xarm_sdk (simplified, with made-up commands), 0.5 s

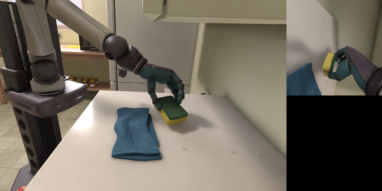R 664 -5 906, 58 -37 -72, 60 80 7, 49, tips 14 12 124, 21 78 126, 4 75 125, -12 69 122, -28 71 110. Camera 814 -469 1135, -42 82 -39, 88 47 3
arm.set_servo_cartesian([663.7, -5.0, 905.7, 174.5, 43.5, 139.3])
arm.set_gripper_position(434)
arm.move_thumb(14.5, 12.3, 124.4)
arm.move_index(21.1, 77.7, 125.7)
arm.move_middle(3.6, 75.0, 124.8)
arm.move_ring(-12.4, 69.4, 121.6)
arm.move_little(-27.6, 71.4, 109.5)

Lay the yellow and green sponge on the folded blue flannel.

arm.set_servo_cartesian([608.6, -93.6, 909.3, 175.9, 42.8, 125.7])
arm.set_gripper_position(296)
arm.move_thumb(14.9, 16.6, 124.1)
arm.move_index(21.0, 74.7, 125.5)
arm.move_middle(3.6, 73.7, 124.6)
arm.move_ring(-12.4, 69.3, 121.6)
arm.move_little(-27.6, 71.2, 109.5)
